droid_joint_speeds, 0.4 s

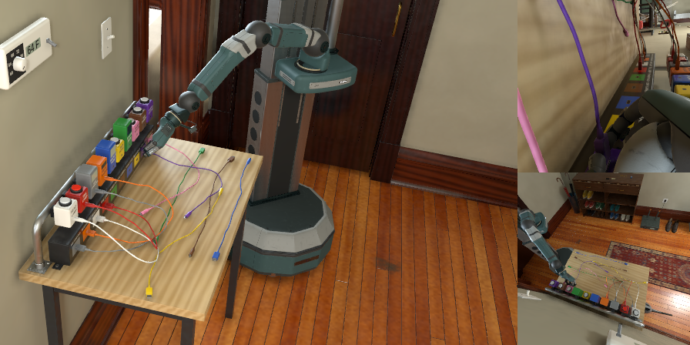R joints 77 68 61 -4 -55, 221 -784 28, -38 -55 -74, 81 -59 2, 3, tips 21 34 106, 18 59 108, 6 45 63. Torso joints 629. Base. Camera 1970 -1475 1216, -69 47 -55, 49 86 11

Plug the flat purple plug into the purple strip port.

[0.00, 0.00, 0.00, 0.00, 0.00, 0.94, 0.003, -0.033, 0.014, -0.006, 0.036, 0.019, 0.000, 0.000, 0.000, 0.000, 0.000, 0.000, -0.002]
